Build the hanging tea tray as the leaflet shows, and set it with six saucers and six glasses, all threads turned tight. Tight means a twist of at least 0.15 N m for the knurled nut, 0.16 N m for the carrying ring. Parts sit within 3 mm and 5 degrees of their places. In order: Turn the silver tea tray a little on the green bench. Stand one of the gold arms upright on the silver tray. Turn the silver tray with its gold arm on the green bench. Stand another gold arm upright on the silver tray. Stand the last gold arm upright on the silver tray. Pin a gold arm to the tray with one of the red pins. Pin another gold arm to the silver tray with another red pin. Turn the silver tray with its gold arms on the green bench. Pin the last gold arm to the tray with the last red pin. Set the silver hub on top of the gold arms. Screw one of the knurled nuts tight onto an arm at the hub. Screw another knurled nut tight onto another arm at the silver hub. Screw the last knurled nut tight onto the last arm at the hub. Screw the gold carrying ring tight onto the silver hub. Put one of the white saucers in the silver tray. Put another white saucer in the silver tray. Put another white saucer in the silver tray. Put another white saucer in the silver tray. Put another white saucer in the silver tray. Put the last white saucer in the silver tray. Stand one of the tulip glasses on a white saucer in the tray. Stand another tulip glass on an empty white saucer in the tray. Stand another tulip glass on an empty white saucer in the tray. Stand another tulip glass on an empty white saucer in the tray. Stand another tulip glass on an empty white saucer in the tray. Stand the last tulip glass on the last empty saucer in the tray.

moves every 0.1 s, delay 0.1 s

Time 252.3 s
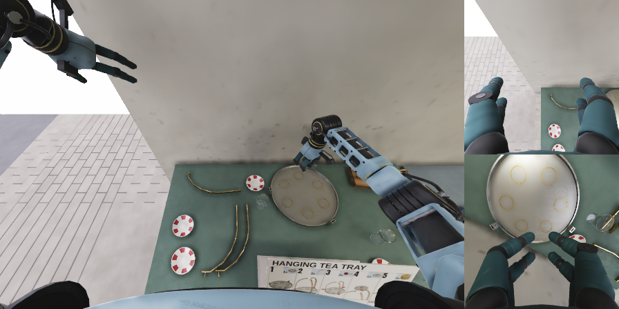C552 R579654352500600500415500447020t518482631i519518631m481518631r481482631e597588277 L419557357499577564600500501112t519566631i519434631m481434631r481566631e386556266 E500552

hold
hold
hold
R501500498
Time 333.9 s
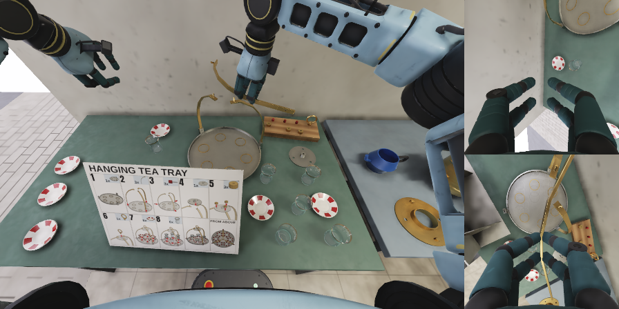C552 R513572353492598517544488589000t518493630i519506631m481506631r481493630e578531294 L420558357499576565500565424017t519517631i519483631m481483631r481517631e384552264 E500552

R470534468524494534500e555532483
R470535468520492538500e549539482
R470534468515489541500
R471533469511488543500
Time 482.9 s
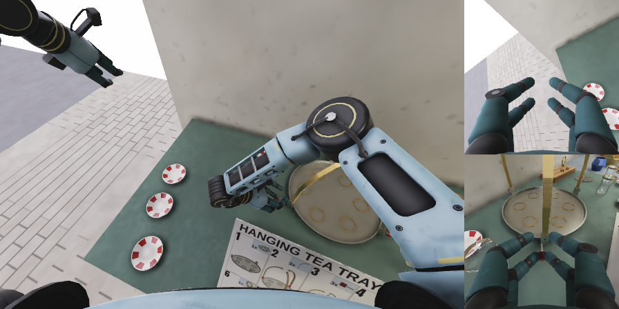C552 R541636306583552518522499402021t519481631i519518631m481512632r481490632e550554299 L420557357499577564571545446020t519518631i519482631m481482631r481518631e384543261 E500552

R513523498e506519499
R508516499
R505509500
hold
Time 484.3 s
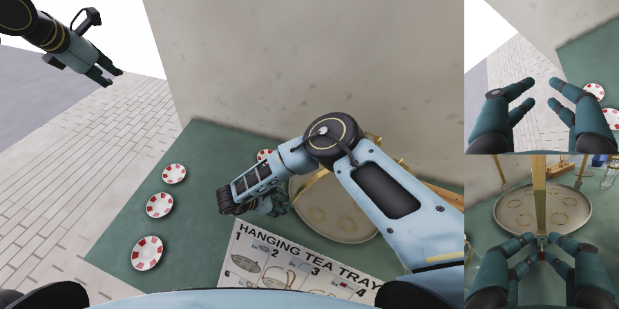C552 R546646305585550519520503402021t519481631i519518631m481512632r481490632e551562298 L420557357499577564571545446020t519518631i519482631m481482631r481518631e384543261 E500552

R505500500501501501500
R505501500
R505501500
hold
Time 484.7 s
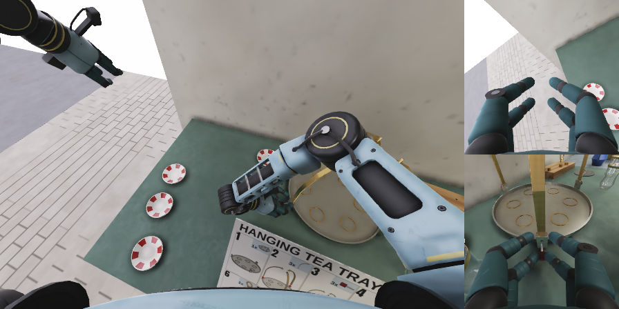C552 R548646306585550518519503402021t519481631i519518631m481512632r481490632e552561299 L420557357499577564571545446020t519518631i519482631m481482631r481518631e384543261 E500552

hold
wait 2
R502499499
R503499499
R505499500
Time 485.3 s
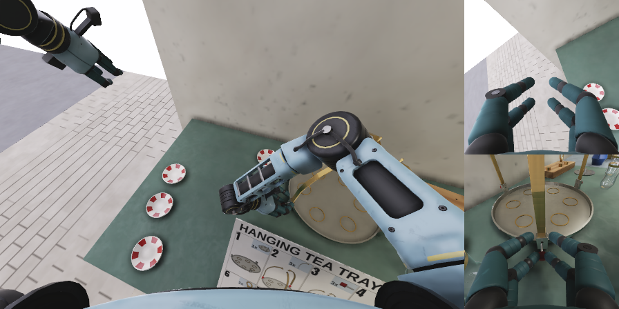C552 R549646306585550518519504402021t519481631i519518631m481512632r481490632e553561299 L420557357499577564571545446020t519518631i519482631m481482631r481518631e384543261 E500552

R506499500
R507500500
R507500500
R506500500
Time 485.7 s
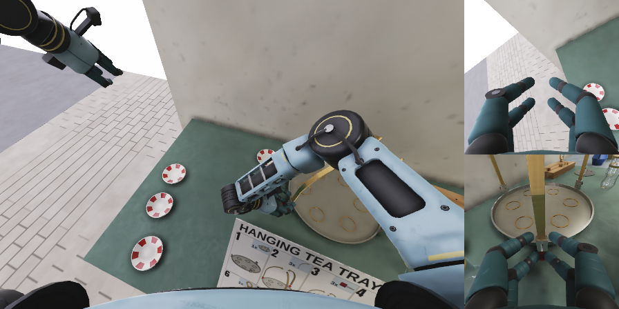C552 R550646306585550518519504402021t519481631i519518631m481512632r481490632e554561299 L420557357499577564571545446020t519518631i519482631m481482631r481518631e383543261 E500552

R506499501
R506499501
R507499501
R507499500
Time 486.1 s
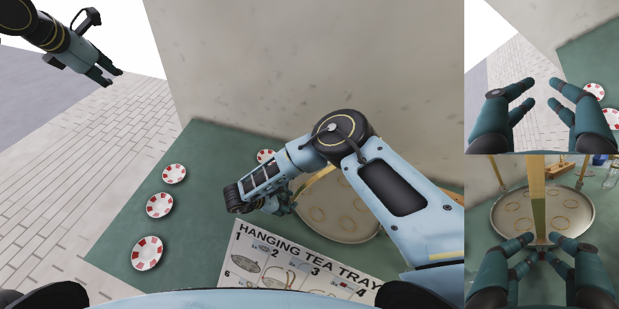C552 R552646306585550518519504402021t519481631i519518631m481512632r481490632e555560299 L420557357499577564571545446020t519518631i519482631m481482631r481518631e383543261 E500552

R507499500
hold
R503500500
hold
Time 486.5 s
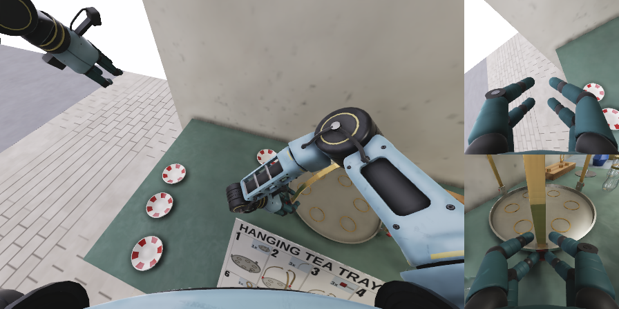C552 R553646307585550518519504402021t519481631i519518631m481512632r481490632e557560299 L420557357499577564571545446020t519518631i519482631m481482631r481518631e383543261 E500552

hold
hold
Rm500506500r500492500 L502499499
Rm500507499r500493499
hold
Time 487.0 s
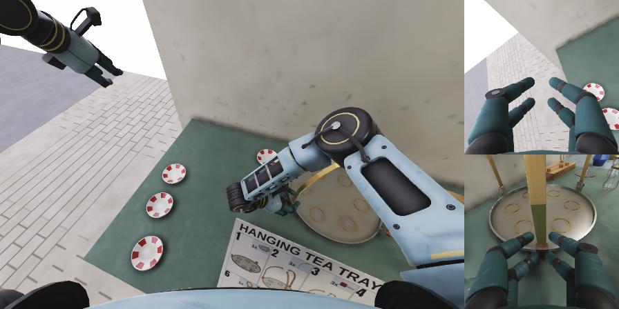C552 R554646307584550518519504402021t519481631i519518631m481513632r481489632e557560299 L420557357499577564571545446020t519518631i519482631m481482631r481518631e384543261 E500552

Rm500506499r500493499
Rm500502500r500497500
hold
Rm500499500
hold
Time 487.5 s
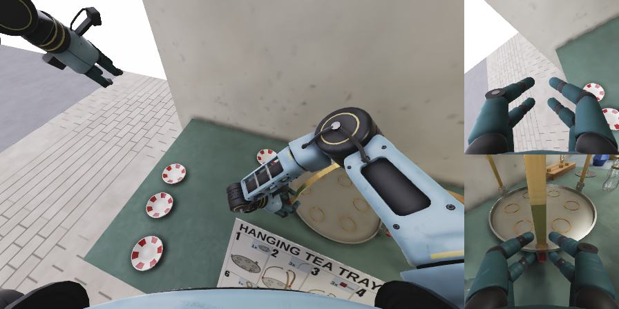C552 R554646307585550518519504402021t519481631i519518631m481519631r481482631e557560299 L420557357499577564571545446020t519518631i519482631m481482631r481518631e383543261 E500552

Rr500501500
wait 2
R498499498
R495498498
R489495497
R485491496
R483485496
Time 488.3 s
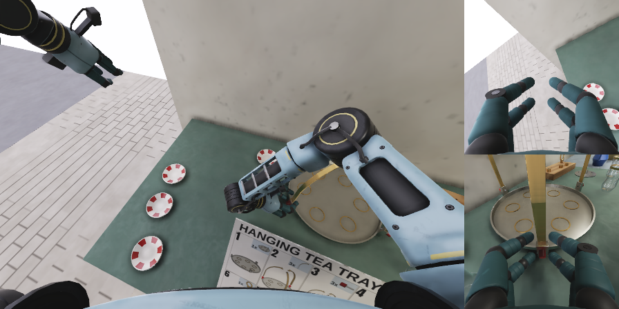C552 R551645306584550518519504402021t519481631i519518631m481519631r481482631e556560299 L420557357499577564571545446020t519518631i519482631m481482631r481518631e383543261 E500552

R482479495
R483471496
R485463496
R489453497e498466500
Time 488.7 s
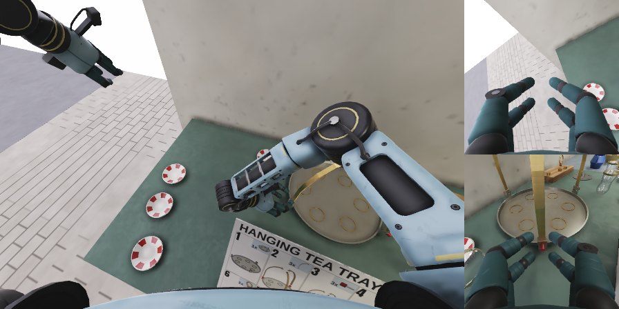C552 R546639305584550519519504402021t519481631i519518631m481519631r481482631e553557299 L420557357499577564571545446020t519518631i519482631m481482631r481518631e384543261 E500552

R492444498e498453498
R496434498e497437493
R499427498499501499500e496428486
R500421499e495421477
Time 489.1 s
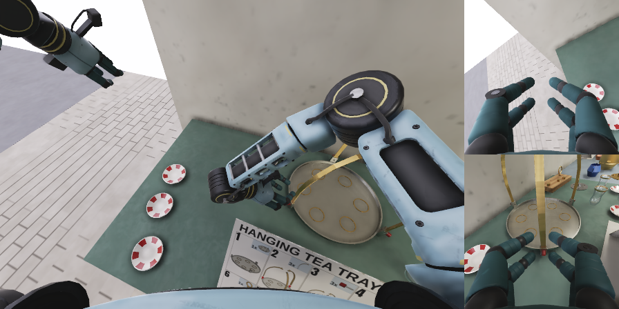C552 R543620305584551519520504402021t519481631i519518631m481519631r481482631e553544299 L420557357499577564571545446020t519518631i519482631m481482631r481518631e383543261 E500552

R501419499e497420468
R501418499e501426463
R501419498e503433457
R502425498e503442455
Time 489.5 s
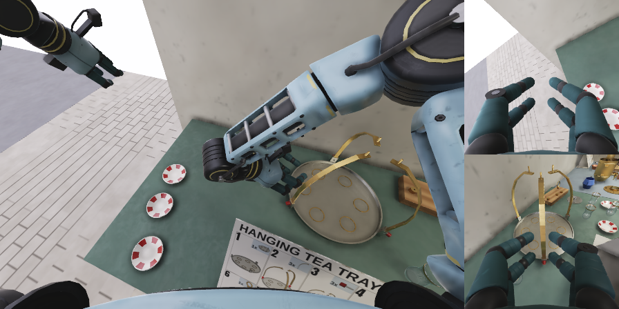C552 R543598305584551518520503402021t519481631i519518631m481519631r481482631e553518290 L420557357499577564571545446020t519518631i519482631m481482631r481518631e384543261 E500552

R502433498e502452457
R501448498
R501463499
R501479499
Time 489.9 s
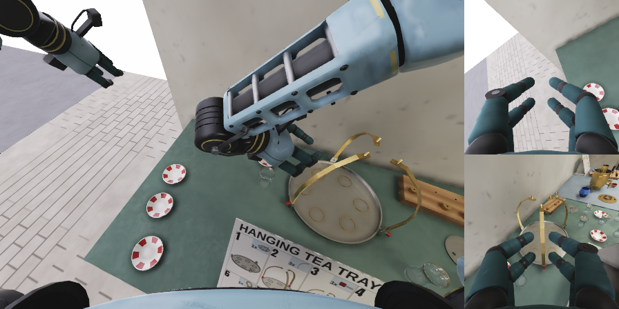C552 R543575305584551518519503402021t519481631i519518631m481519631r481482631e555501277 L420557357499577564571545446020t519518631i519482631m481482631r481518631e383543261 E500552

hold
R501496499
hold
R501499499
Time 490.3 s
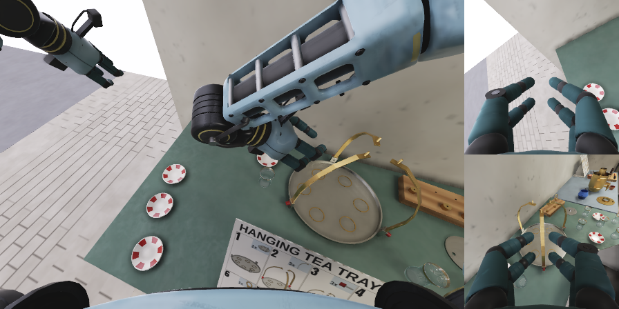C552 R543570305585550518519503402021t519481631i519518631m481519631r481482631e556499274 L420558357499577564571545446020t519518631i519482631m481482631r481518631e383543261 E500552

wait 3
R502500499
hold
R502500499
hold
hold
B499497496
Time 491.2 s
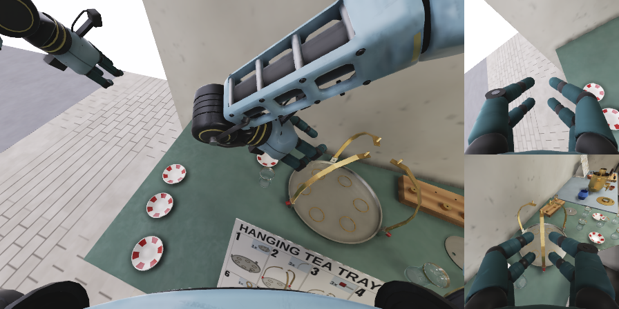C552 R543570305585550518519503402021t519481631i519518631m481519631r481482631e556499274 L420557357499577564571545446020t519518631i519482631m481482631r481518631e383543261 E500552

B495487484
B490473467
B485461451
B481452439
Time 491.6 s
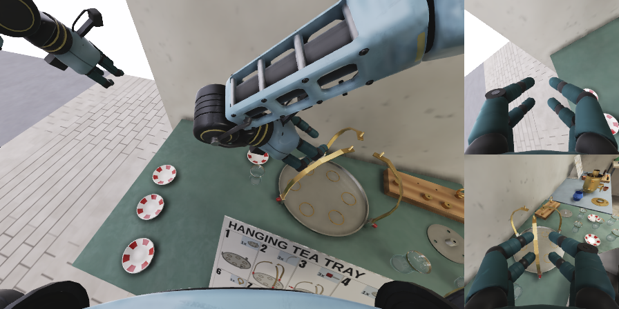C552 R544570305585549517519503402021t519481631i519518631m481519631r481482631e556499275 L422558357500577564571545446020t519518631i519482631m481482631r481518631e384543259 E500552

B479447433
B478446433
B480451437
B483459446
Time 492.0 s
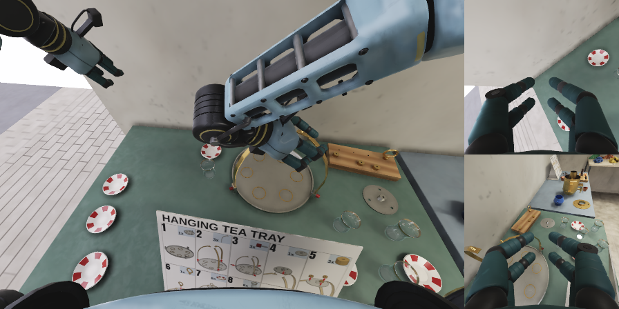C552 R543570305585550518519503402021t519481631i519518631m481519631r481482631e551499276 L420557357499577564571546446020t519518631i519482631m481482631r481518631e378543259 E500552

B488469460
B493482478
hold
hold
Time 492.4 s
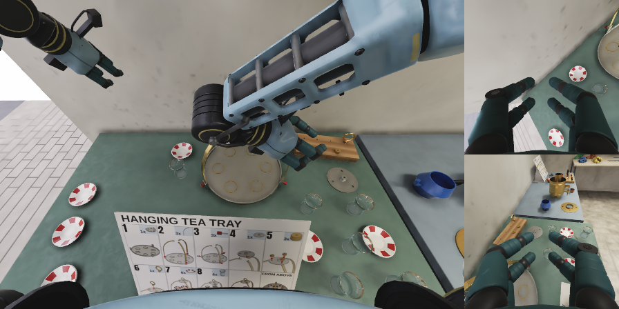C552 R542570305584551518519503402021t519481631i519518631m481519631r481482631e553499275 L420557357499577564571546446020t519518631i519482631m481482631r481518631e381543262 E500552

hold
hold
hold
hold
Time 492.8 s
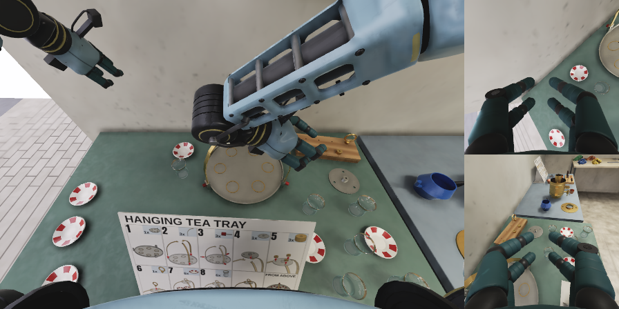C552 R543570305585550518519503402021t519481631i519518631m481519631r481482631e557499274 L420558357500577564571545446020t519518631i519482631m481482631r481518631e384543261 E500552

hold
hold
hold
hold
